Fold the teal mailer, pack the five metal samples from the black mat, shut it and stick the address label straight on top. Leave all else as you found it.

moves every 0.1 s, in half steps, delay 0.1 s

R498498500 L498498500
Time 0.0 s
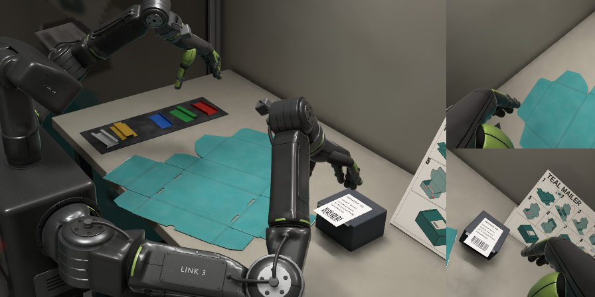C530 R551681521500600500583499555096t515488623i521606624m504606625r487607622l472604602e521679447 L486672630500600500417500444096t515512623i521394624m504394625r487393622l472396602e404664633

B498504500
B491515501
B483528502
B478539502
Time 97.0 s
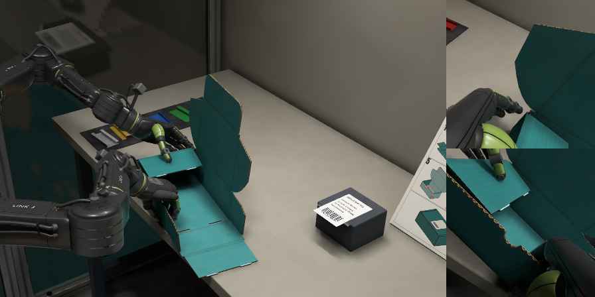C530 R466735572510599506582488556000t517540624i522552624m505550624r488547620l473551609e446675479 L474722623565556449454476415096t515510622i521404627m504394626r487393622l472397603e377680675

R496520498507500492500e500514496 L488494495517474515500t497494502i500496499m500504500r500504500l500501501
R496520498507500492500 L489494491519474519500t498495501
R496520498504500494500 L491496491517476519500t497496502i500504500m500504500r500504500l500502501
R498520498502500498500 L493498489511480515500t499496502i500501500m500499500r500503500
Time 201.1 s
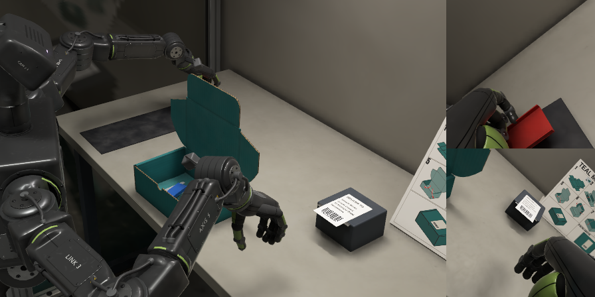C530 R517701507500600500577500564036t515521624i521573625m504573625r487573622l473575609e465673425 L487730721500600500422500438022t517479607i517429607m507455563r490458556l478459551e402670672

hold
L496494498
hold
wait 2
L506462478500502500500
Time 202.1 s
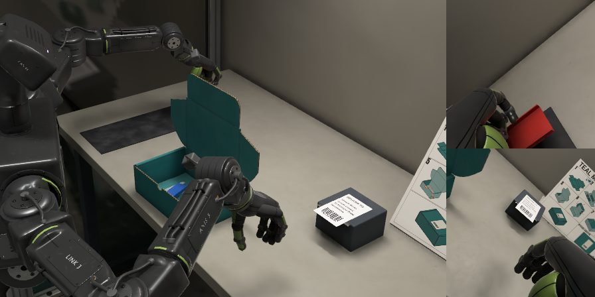C530 R517701507500600500577500564036t515521624i521573625m504573625r487573622l473575609e465673425 L486718709500600500415500448023t517479607i517429607m507455563r490458556l478459551e393668672

L442488418498542500500
L436494415498546502500
L436494413498546502500
L438492413500546502500
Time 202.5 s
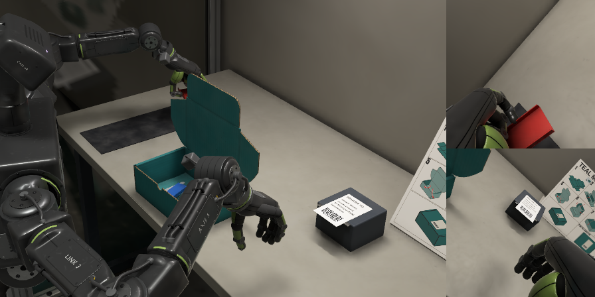C530 R517701507500600500577500564036t515521624i521573625m504573625r487573622l473575609e465673425 L475716694500600501403500474023t517479607i517429607m507455563r490458556l478459551e380673672

L438494413498546502500
L436494415498546502500
L436492415498546500500e453542483
L438492413498548500500
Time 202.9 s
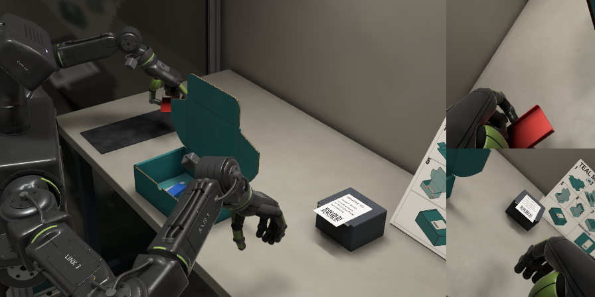C530 R517701507500600500577500564036t515521624i521573625m504573625r487573622l473575609e465673425 L461715675500600501400500508023t517479607i517429607m507455563r490458556l478459551e366681670

L440494413498548502500
L438496413498546502500
L438494413498546502500
L440492413498546502500
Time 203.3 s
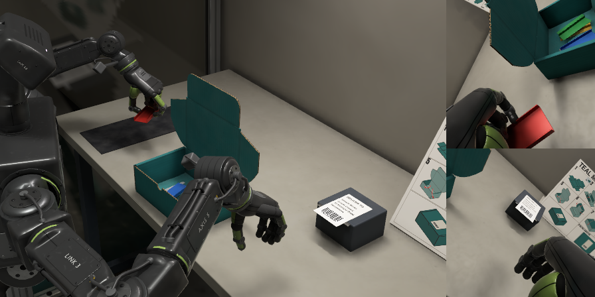C530 R517701507500600500577500564036t515521624i521573625m504573625r487573622l473575609e465672425 L448714656501600501409501542023t517479607i517429607m507455563r490458556l478459551e358689666

L450494414498544502500
L476496416498536502500e506502502
L506496418498530502500e529484518
L536498418498524502500
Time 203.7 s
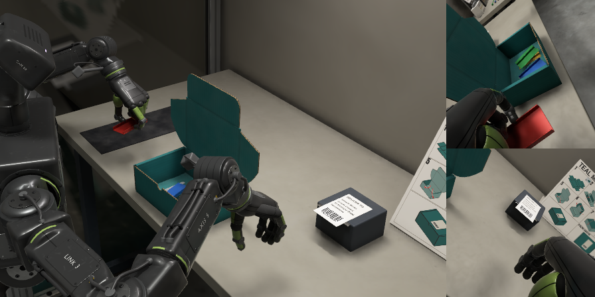C530 R516701507500600500577500564036t515521624i521573625m504573625r487573622l473575609e465673425 L441712636501600500427500568023t517479607i517429607m507455563r490458556l478459551e357691665

L558500418500518502500
L568500421500512500500
L570504421498510500500
L568510421498510500500e601424513
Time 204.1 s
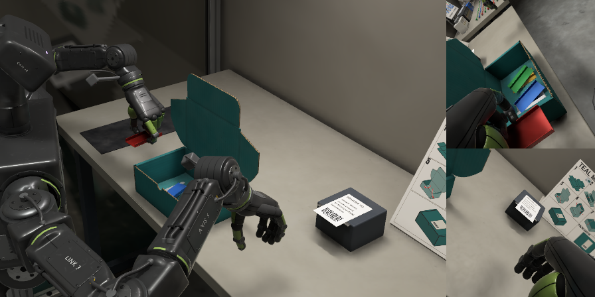C530 R517700507500600500577500564036t515521624i521573625m504573625r487573622l473575609e466673425 L452713621500600501434499576023t517479607i517429607m507455563r490458556l478459551e370679671

L568516421498508498500e604428504
L568518423498504498500e607438494
L561520428498504498500e605452484
L539512455
